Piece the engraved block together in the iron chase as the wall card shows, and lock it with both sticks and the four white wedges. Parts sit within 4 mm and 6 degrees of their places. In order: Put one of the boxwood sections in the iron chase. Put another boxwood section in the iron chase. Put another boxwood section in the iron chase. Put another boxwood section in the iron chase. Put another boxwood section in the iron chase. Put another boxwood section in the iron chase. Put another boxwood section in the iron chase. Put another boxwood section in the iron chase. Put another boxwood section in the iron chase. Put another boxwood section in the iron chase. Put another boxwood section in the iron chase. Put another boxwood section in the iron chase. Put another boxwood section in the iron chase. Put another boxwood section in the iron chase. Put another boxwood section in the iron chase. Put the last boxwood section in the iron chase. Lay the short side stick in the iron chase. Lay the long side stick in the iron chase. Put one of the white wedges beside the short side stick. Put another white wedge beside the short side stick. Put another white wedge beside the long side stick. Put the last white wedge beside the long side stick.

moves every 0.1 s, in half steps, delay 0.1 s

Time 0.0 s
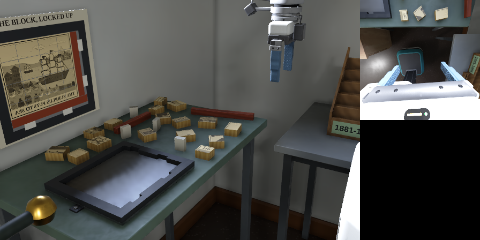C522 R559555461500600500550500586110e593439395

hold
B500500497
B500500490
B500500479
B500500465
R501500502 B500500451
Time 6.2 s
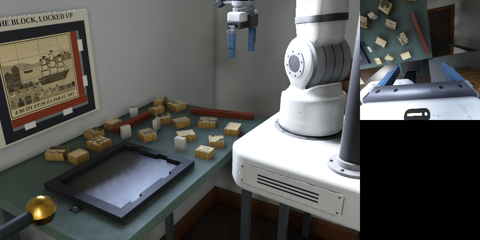C522 R546555531500600500564500577110e570444457

Re506534481
Re507538478
Re507540478
Re506540481
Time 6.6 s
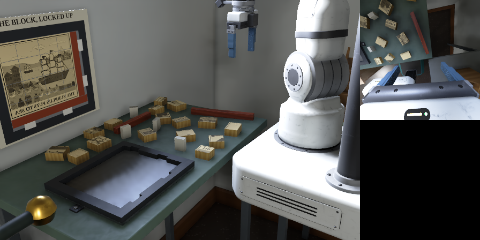C522 R546555531500600500564500577110e571451452

Re506540483
Re504540483
Re505540485
Re505540485
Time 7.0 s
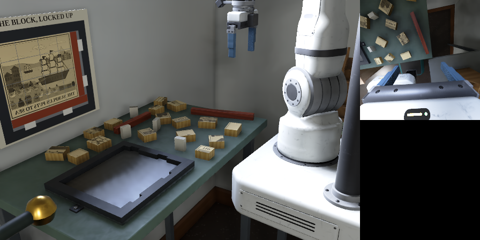C522 R546555531500600500564500577110e573460448

Re503540486
Re504540488
Re505540490
Re503540490
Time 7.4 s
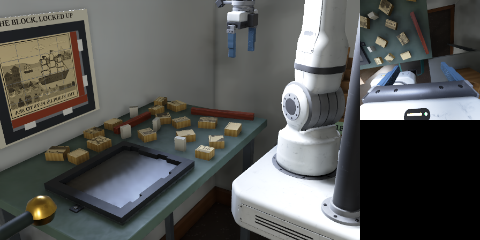C522 R546555531500600500564500577110e574468445

Re503540490
R500502500e502540493
Re502532495
Re501524497
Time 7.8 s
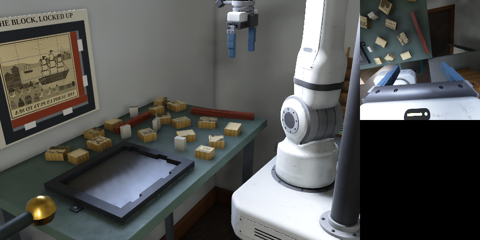C522 R546555531500600500564500577110e574477443

hold
Re500512500
hold
hold
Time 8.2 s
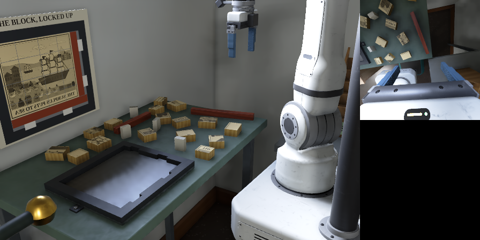C522 R546555531500600500564500577110e575481443

hold
R500502500
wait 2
R494504500500500500460
R483510500500500500460
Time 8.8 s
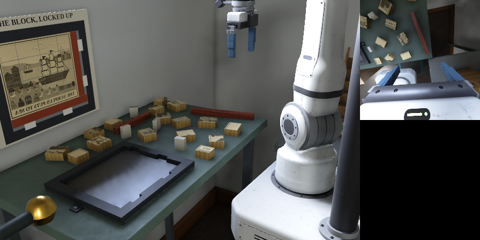C522 R546555531500600500564500577110e575481443

R458518501500500500460
R434524499501500502460
R408532498501498502466
R390536498503498503500
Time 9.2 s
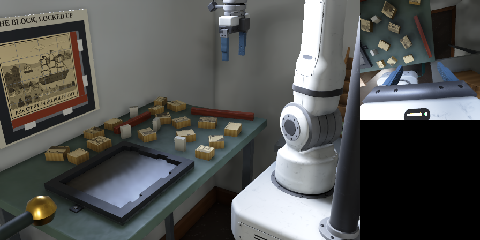C522 R538559531500600500564500577087e574481446

R380542498
R377548497501498504500
R376552499
R376554499501498504500
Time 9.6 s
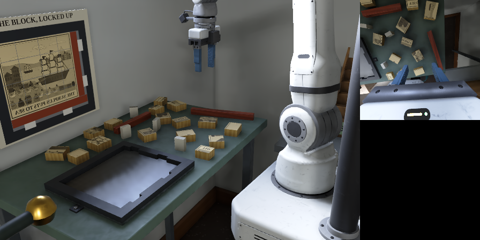C522 R513567530498600502563499578062e566482456

R376554499501498504500
R377554497501498504500
R378556499501498504500
R378556499501498504500
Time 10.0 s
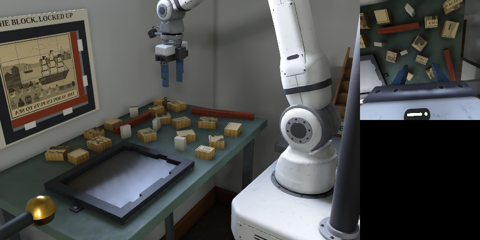C522 R486579530497600503562500579062e551486467

R376552499502498506500
R376548499
R380544500501498504500
R389542499503498503500
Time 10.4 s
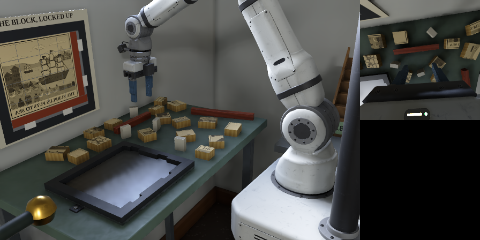C522 R460590529495600504561500579062e532495476

R410534499
R436526500501500504500
R465518503
R484512502
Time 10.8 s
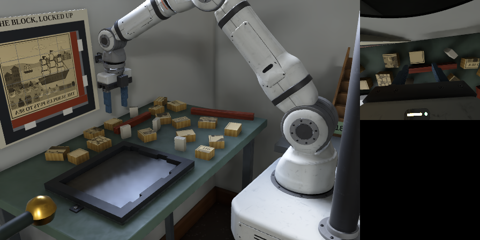C522 R440598529494600505560500580062e518505480

R496506501
R500504500
hold
hold
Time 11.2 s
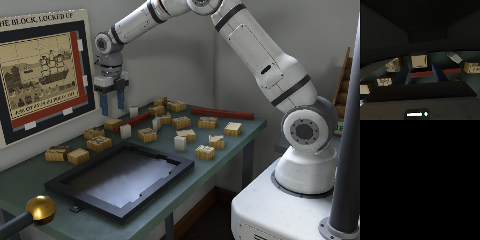C522 R438600529493600505560500580062e516507480

hold
R502512499
R501526497
R499536498
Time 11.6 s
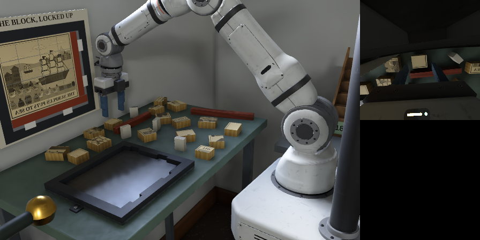C522 R439602529493600505560500580062e516507480

R499536498
R501530497
R500522500
R500512500
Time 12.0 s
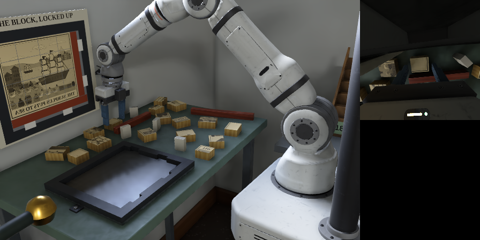C522 R439609528493600505560500580062e514509481

hold
hold
R500500500
R500500500500500500476
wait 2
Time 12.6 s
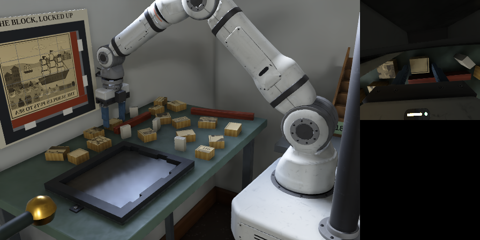C522 R438610529493600505560500580062e514509482

hold
hold
hold
R500496500
R500480500
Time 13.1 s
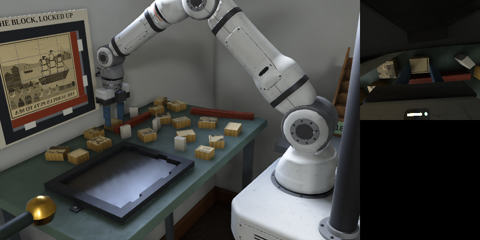C522 R438610529493600505560500580047e514509482

R500460500500498500500
R500438496500494500500
R500426487499488498500
R498430471501474497500
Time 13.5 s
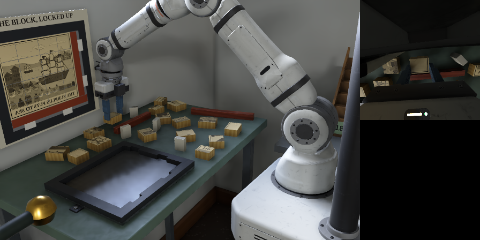C522 R438602528493600505559500581047e516507480

R495448453502456495500
R493472436502436495500
R493492424502424493500
R493500417500420494500
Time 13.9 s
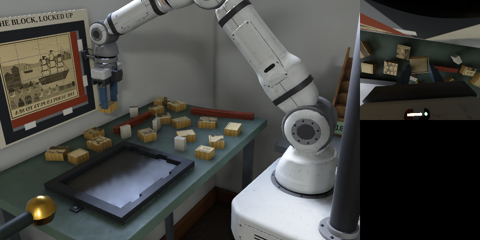C522 R437591519494600504530498595047e519502474

R490500416500418494500
R491500418500416494500
R491500418498416494500
R493498417499416496500
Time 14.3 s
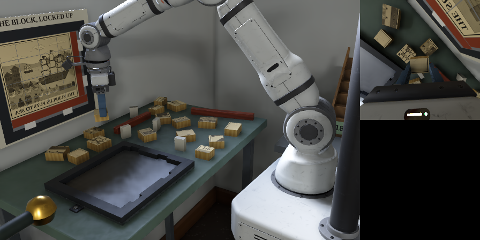C522 R435591501497600502470497595047e518500467

R492498415499416496500
R492500415497416497500
R491502418496418495500
R491500418497418497500
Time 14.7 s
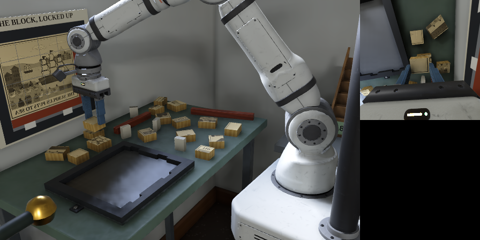C522 R433591483500600500420500559047e518499460

R490498416495416498500
R493498417495416498500
R491500418495416498500
R490502416493416498500
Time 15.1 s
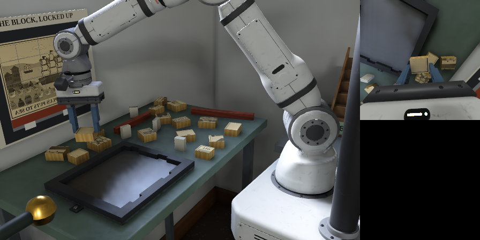C522 R431591465503600498400503501047e516499453

R491506418493418498500
R492516422493420498500
R493524424492426501500
R494532438492440501500
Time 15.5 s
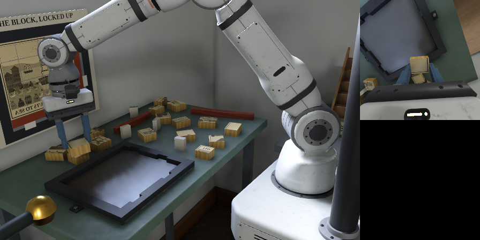C522 R429593447506600497418503443047e513501447

R497532456496456500500
R498526477498476501500
R498518490498490501500
R500510500
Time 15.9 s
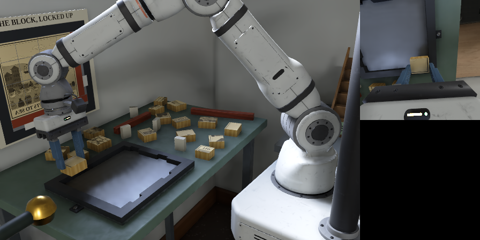C522 R428600437507600495442500419047e510504443

hold
R500502500
hold
hold
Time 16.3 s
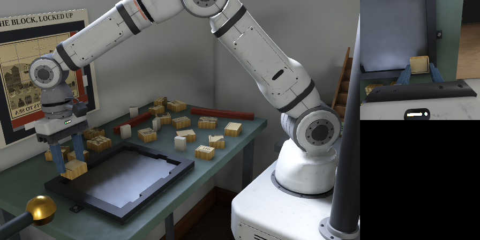C522 R428601437507600495443500418047e509504443

hold
R498508501
R496518500
R496526500
R496528500
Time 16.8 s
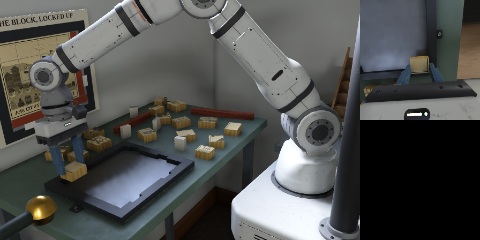C522 R428603437507600495443500418047e508505443

R496522500
R494514500
R493508498
hold
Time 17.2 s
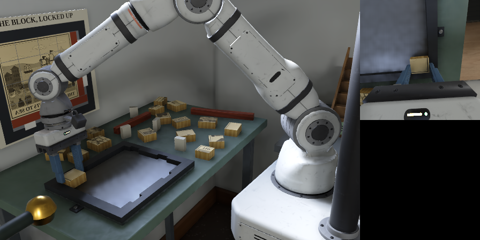C522 R427608437507600495443500418047e506507443

R497502499
hold
hold
R500500500500500500500
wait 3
R500500500500500500510
R500500500500500500509
hold
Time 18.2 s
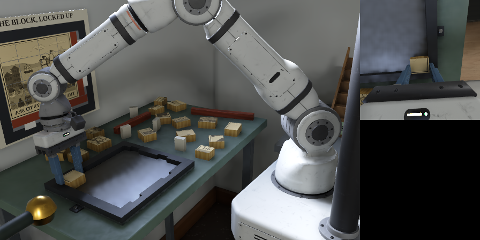C522 R426609437507600495443500418047e505508443

hold
hold
hold
R498484501
R500466500501500502500
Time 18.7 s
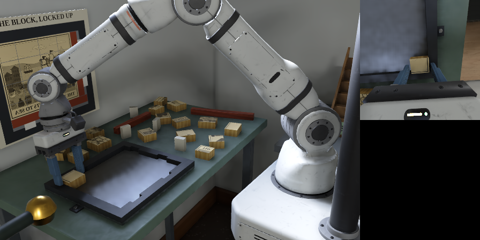C522 R426609437507600495443500418056e505508443

R508448505501504502500
R525440514500508500500
R548446531502516499500
R571458546504524499500
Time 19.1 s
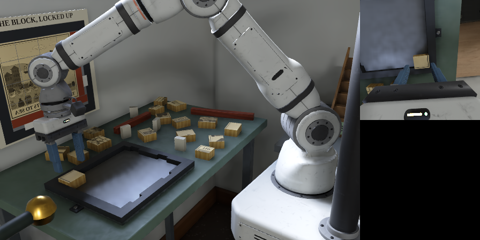C522 R428599438506600495440500420056e511503443

R590476558504532500500
R604492568504536500500
R611500569504538499500
R611500569504540499500
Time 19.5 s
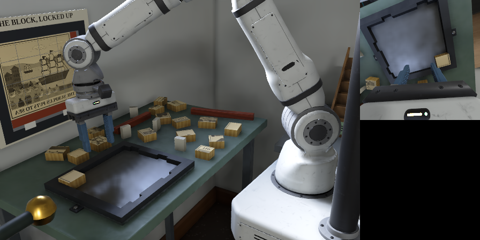C522 R447593450505600496424501435056e527492448

R610500572504540500500
R610500572503540501500
R609500570502540499500
R609500570504540499500
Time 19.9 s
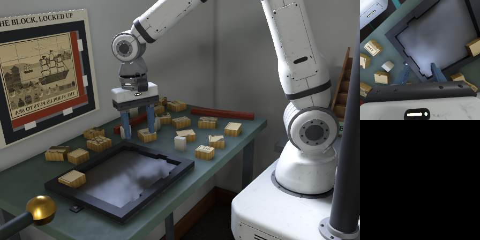C522 R471593465503600497408502460056e546485451

R610500572504538499500
R610500572504538500500
R608500573504540500500
R610498572504540499500
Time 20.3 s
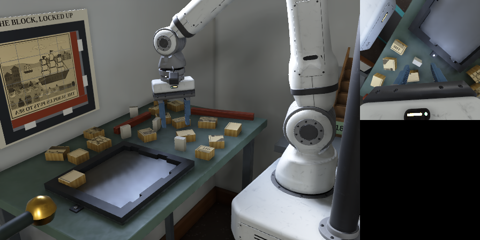C522 R494593481502600498401502489056e563482450

R608500573502538499500
R608504571503538501500
R605510570503538501500
R599516565504536499500
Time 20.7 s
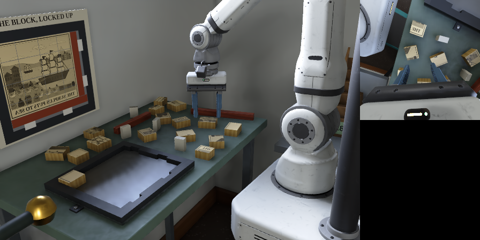C522 R518594496500600498402500518056e574481445

R580522554504528499500
R558522540502520499500
R531518525502512499500
R513514512
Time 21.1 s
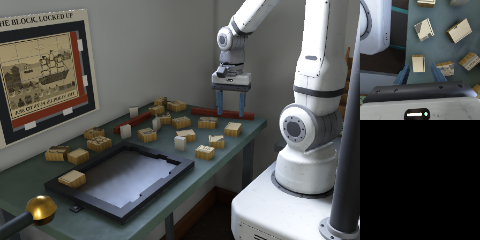C522 R536598507499600499408499539056e574481445

R503508503
R501504502499500498500
hold
R498500501500500500500
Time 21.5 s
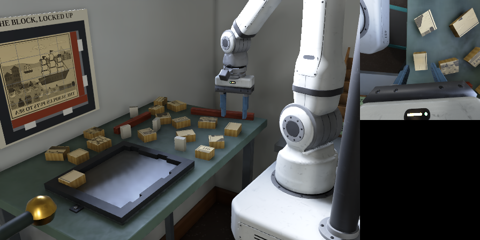C522 R537600508500600500409500541056e573481447

R500500500
hold
hold
hold
R500512500
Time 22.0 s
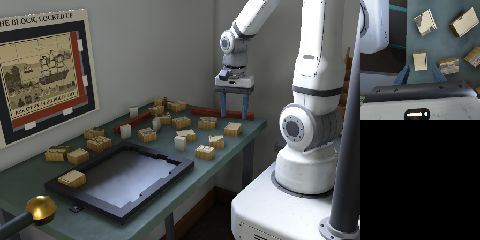C522 R537600509500600500409500541056e573481447

R499526503
R499532503
R499532503
R500528500
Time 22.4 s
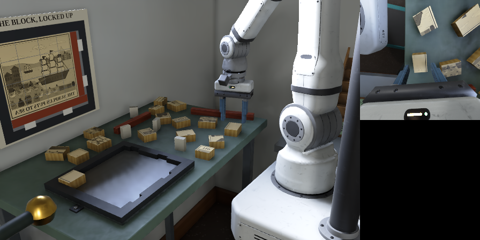C522 R537605509500600500409500541056e571481451

R500522500
R500512500
R500504500
hold
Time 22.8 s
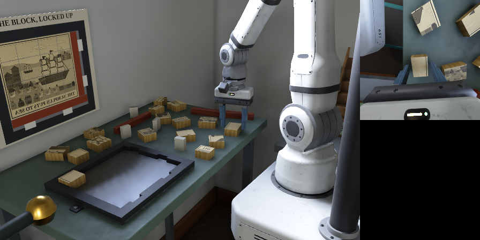C522 R537610509500600500409500541056e568482455

hold
R500500500500500500475
hold
hold
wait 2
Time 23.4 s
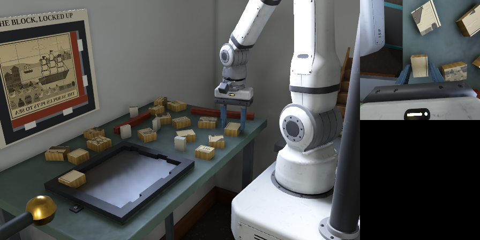C522 R537610509500600500409500541045e568482455

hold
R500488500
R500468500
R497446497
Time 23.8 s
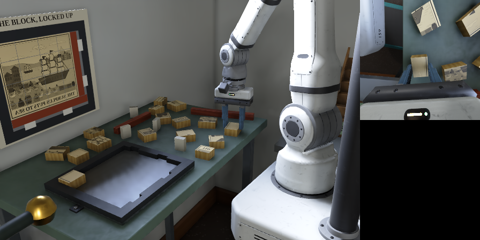C522 R537609509500600500409500541040e569481454

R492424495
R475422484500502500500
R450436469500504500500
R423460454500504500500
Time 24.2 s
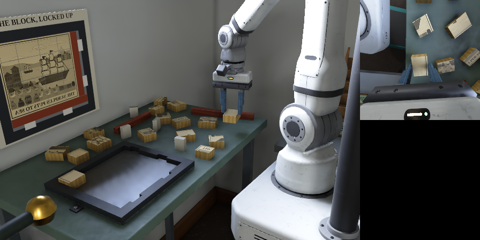C522 R534594507500600500409500541041e575481443

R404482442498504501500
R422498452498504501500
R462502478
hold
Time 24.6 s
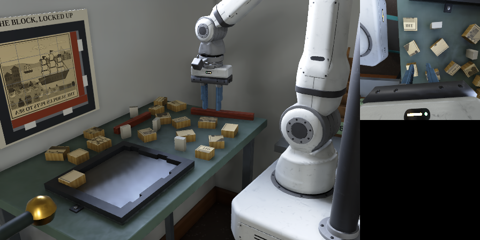C522 R517589497500600500410500544031e576481443

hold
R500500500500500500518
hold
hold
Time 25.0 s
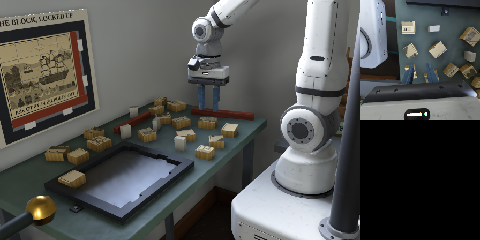C522 R516589496500600500410500544031e576481444

hold
hold
hold
hold
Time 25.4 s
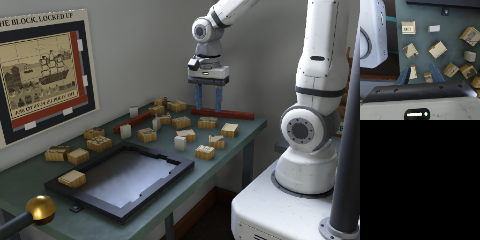C522 R516589496500600500410500544049e576481444

hold
R508506504500500500506
R519514512500498500500
R541522525500494500500
R563528536500492500500
R569532541500492500500
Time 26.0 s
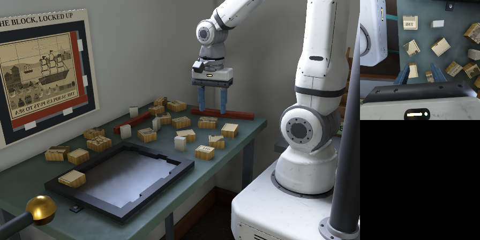C522 R521592499500600500410500543055e575481444

R561532537500494500500
R541526523500496500500
R519516510
R506508504502498499500
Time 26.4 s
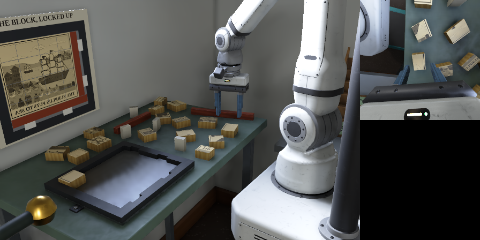C522 R533598506499600499408500539055e574481446

R503506501
hold
hold
hold
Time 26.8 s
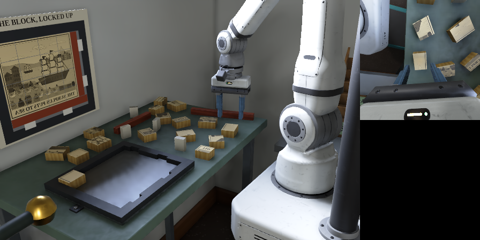C522 R534600507500600500407500538055e573481446

R500512500
R500526500
R500536500
R501536502
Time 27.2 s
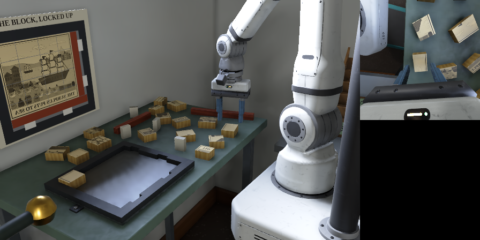C522 R534604507500600500407500538055e572481448

R500532500
R500524500
R500512500
hold
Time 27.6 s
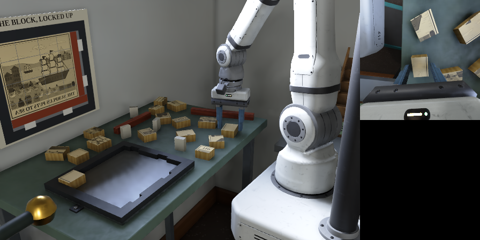C522 R534610507500600500407500538055e568481454

hold
R500500500499500498476
hold
R500500500500500500500
hold
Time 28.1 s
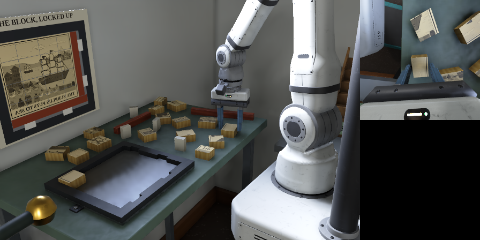C522 R534610507501600500407501538044e568482455

hold
hold
R500496500
R500480500
R499458498
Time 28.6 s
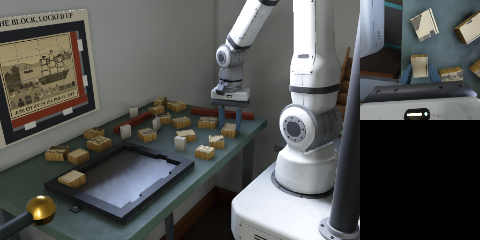C522 R534610507500600500407500538040e568482454

R494434496
R486422490
R462428478500502500500
R439446463500504500500
